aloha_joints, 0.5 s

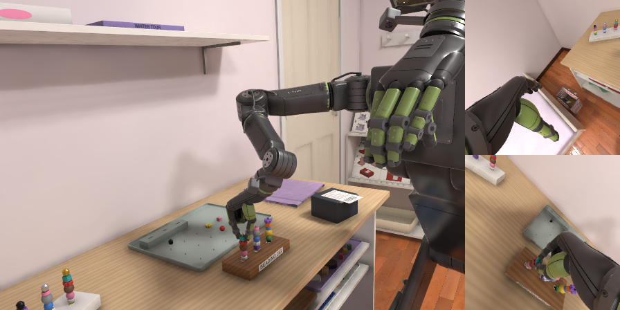R joints 88 38 -112 107 -125 96 -42, 471 -237 101, 0 -1 -100, 46 -89 1, 3, tips 15 34 125, 16 58 127, 7 45 64, -10 42 58, -22 42 52. L joints 80 42 -41 105 60 -110 43, 509 228 403, 0 0 -100, -100 0 0, 96, tips 15 12 123, 21 -106 124, 4 -106 125, -13 -107 122, -28 -104 102. Torso joints 446. Base. Camera 934 502 511, -51 -83 -22, -84 53 -7
[1.401, 0.732, -0.709, 1.838, 1.049, -1.917, 0.754, 1.00, 0.015, 0.012, 0.123, 0.021, -0.106, 0.124, 0.004, -0.106, 0.125, -0.013, -0.107, 0.122, -0.028, -0.104, 0.102, 1.533, 0.663, -1.954, 1.871, -2.182, 1.671, -0.736, 0.03, 0.015, 0.034, 0.125, 0.016, 0.058, 0.127, 0.007, 0.045, 0.064, -0.010, 0.042, 0.058, -0.022, 0.042, 0.052, 0.446, 0.000, 0.000, 0.000]

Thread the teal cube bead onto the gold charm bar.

[1.401, 0.732, -0.709, 1.838, 1.049, -1.917, 0.754, 1.00, 0.015, 0.012, 0.123, 0.021, -0.106, 0.124, 0.004, -0.106, 0.125, -0.013, -0.107, 0.122, -0.028, -0.104, 0.102, 1.534, 0.663, -1.953, 1.871, -2.182, 1.671, -0.736, 0.16, 0.015, 0.025, 0.124, 0.015, 0.067, 0.126, 0.007, 0.044, 0.069, -0.010, 0.042, 0.061, -0.022, 0.040, 0.055, 0.446, 0.000, 0.000, 0.000]
